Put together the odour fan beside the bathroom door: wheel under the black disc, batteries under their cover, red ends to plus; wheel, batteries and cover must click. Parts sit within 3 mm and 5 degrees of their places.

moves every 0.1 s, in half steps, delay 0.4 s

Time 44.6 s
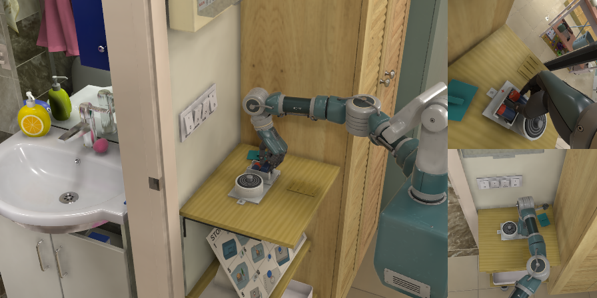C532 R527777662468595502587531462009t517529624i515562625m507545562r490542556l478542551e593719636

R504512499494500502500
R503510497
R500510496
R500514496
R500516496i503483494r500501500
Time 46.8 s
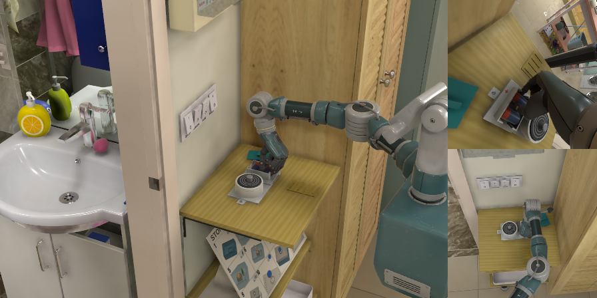C532 R527782662463593492586531459010t516527624i516561625m507545562r490543556l478542551e593723636

hold
hold
R501484497
R500470496
R500460496i500502500m500499503r500499502l500499502
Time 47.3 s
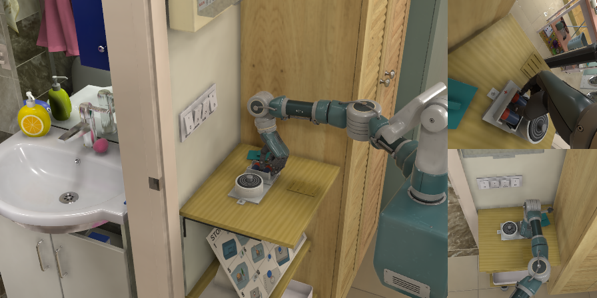C532 R528781662463593493586531460015t516524624i516565625m507545562r490543556l478542551e594722637

R501462497500498500500t499504500i499500501m500499512r500497510l501497509
R500470500504492500500t499506499i500497500l501498508
R499480503510484498500t499502500i499500500r500499507l501499506
R500486504516474498500t500501500i499500500
R498488507520464497500i500501500
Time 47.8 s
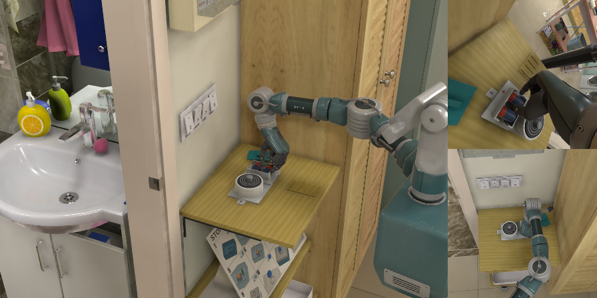C532 R528776662463593493586531460015t516524624i516566625m507544564r490542557l478541552e594719637

R498488511526454495500
R495488515530446493500
R494492519533436490500
R496492523536426489500
R494494524539418485500
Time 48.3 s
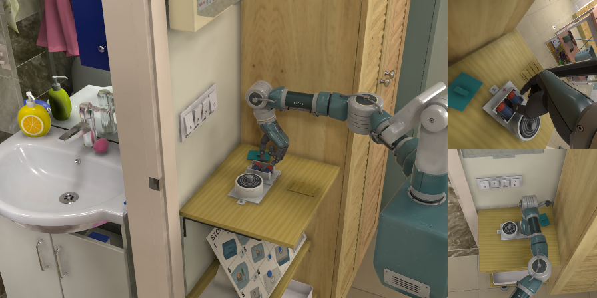C532 R527771665466594496593533483011t515528624i515566625m507544574r490540566l479539560e594715637

R492492524542412480500
R492496524540410477500
R493496526538410475500
R493498526535410472500
R493500526533410469500e544486509
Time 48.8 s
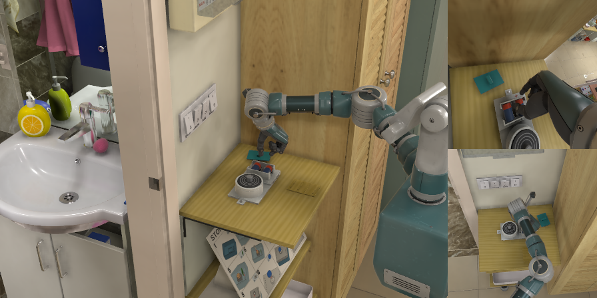C532 R526770671474596508583518552011t515528624i515565625m507544574r490540566l479539560e599711638

R493502526532410467500
R495504525529410464500
R495506525526410461500
R493506526523414459500
R494506524521420460500e539512507
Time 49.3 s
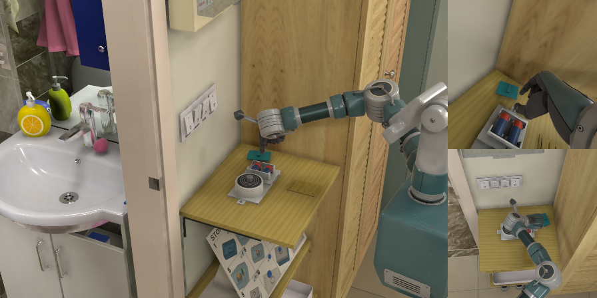C532 R524770679485596523517479596011t515528624i515565625m507544574r490540566l479539560e609707640

R494508524518426461500e534520506
R496510523515434465500e521516505
R497510520513442465500e510512503
R497512514510450469500e501512502
R498512511509456473500
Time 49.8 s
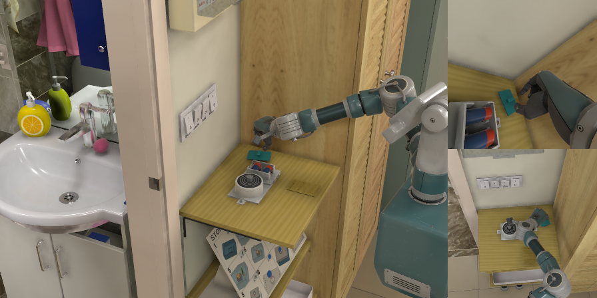C532 R523772687496593537438468571011t515528624i515565625m507544574r490540566l479539560e620709642

R498514511507464478500
R499514509506472481500
R499516503504482488500
R499514498502492495500
R501512497499498498500
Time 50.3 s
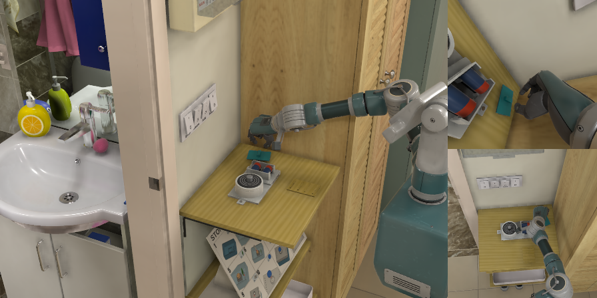C532 R522775692501589546406485531011t515528624i515565625m507544574r490540566l479539560e620710642

hold
R501500497
hold
hold
R500504496
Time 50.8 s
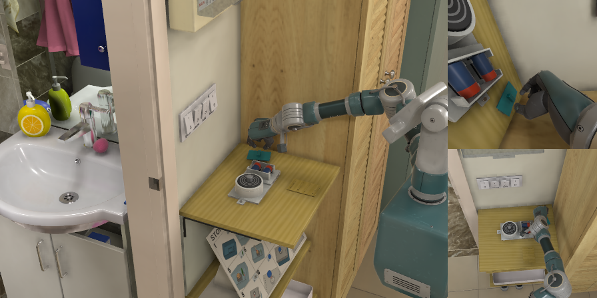C532 R521779693503588548402492520011t515528624i515565625m507544574r490540566l479539560e618710642

R499512496499500503500
R499516496
R499518498499500503500t500503500i500498500
R500516496t500505500i500496500
R501514497
R501508497t500504500i500496500
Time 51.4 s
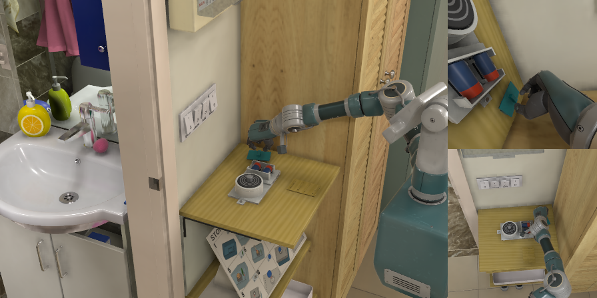C532 R521781693502588547402491520011t515528624i515565625m507544574r490540566l479539560e618711642

R501506497t500504500i500496500
Rt500504500i500496500
Rt501504500i501495500
Rt501505500i500501500
Rt501502500i500498500
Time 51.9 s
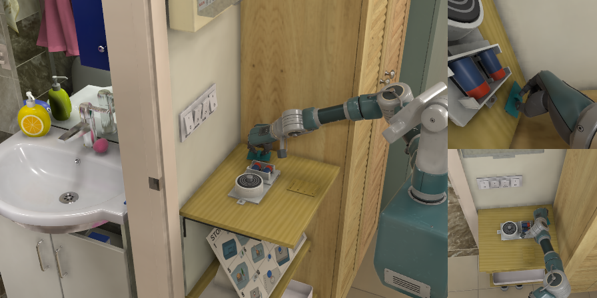C532 R521784693501588547403490520003t514534624i515560625m507544574r490540566l479539560e617713642

R501500497t501505498i501494498m499500499r500500499l500500499
R500490496t502508497i502488496m500500497r500500497l500500497
R500474494500502500500t502511496i502486495
R501450485498504501500t501508497i501491497m500500497r500500497l501500497
R502434470494508502500t501505499i501495499m500500497r500500497l501501497
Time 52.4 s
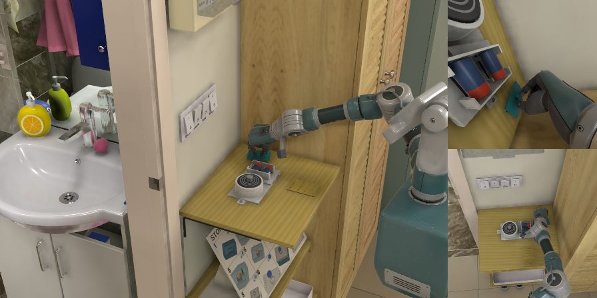C532 R521784693501588547403490520000t514536625i516560626m506544574r490540566l479539560e617713642

R503434444491514503500m500500497
R501444423489520504500m500500497r500501498
R501462410488522502500t501506498m500500497r500501498l500501499e502472495
R501480410486524503500t501508498i501493498l500501499
R501498421488520502500t501509497i501492497m500500498r500501498l500501498
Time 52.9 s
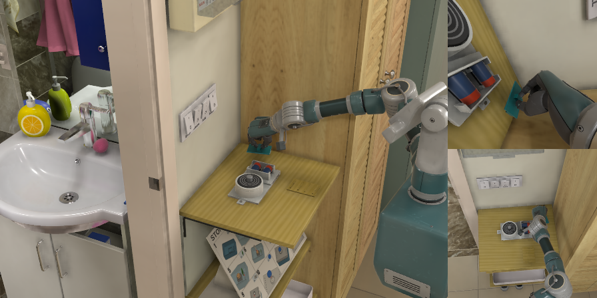C532 R521773687502590543404490526000t515536625i516558626m506544569r490540561l479540555e621708642

R501512438490516502500t501509497i501491497m500500497r500501498
R501518461494510500500t501510496i502490496r500501498l500500498
R499518481t500507498i501493498m500501498r500501498
R500512494t500505499i500495499m500501500r500501500
R500506496m500500502r500500501l500500501
